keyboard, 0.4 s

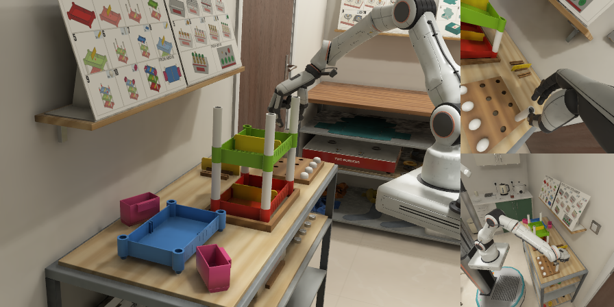R 231 501 1913, -4 100 -1, -99 -4 -14, 35, tips 21 38 176, 33 95 178, 9 94 178, -14 57 93, -31 55 84. Base. Camera 667, 1 31 95, 100 -3 0

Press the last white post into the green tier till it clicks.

> d1 f7
